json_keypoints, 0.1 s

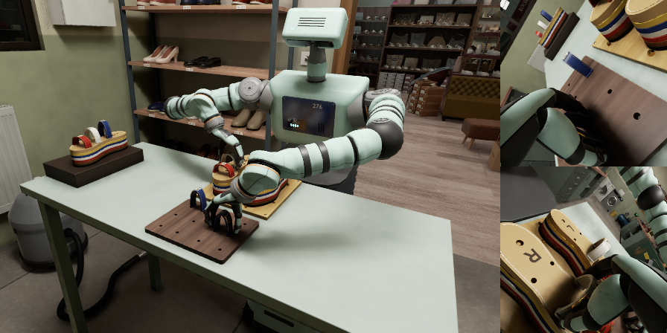R 377 -157 90, 4 1 -100, 4 100 1, 52, tips 12 6 105, 18 71 105, 3 71 105. L 605 -28 27, 10 -1 -99, 1 100 -1, 55, tips 13 -6 104, 18 -73 105, 4 -74 105. Base. Camera 1148 336 473, -81 -44 -40, -49 87 3
{"right": {"points": [371.8, -158.2, 210.4, 375.5, -193.2, 90.1, 378.1, -121.1, 90.9], "thumb": [12.3, 6.3, 104.6], "index": [18.3, 70.8, 105.0], "middle": [3.1, 71.4, 105.0]}, "left": {"points": [592.1, -27.2, 146.7, 604.8, 9.8, 27.1, 604.4, -65.6, 27.5], "thumb": [12.5, -5.7, 104.2], "index": [17.5, -73.4, 105.2], "middle": [3.7, -74.0, 104.8]}, "base": [0.0, 0.0, 0.000]}

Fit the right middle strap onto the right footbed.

{"right": {"points": [371.6, -158.0, 206.9, 375.8, -185.6, 86.7, 377.8, -128.4, 87.3], "thumb": [14.4, 35.0, 99.4], "index": [17.6, 51.3, 102.1], "middle": [3.2, 60.9, 103.1]}, "left": {"points": [592.2, -27.4, 146.6, 604.9, 9.5, 27.1, 604.5, -65.7, 27.5], "thumb": [12.2, -5.1, 104.2], "index": [17.7, -73.1, 105.1], "middle": [3.7, -74.2, 104.8]}, "base": [0.0, -0.1, 0.000]}
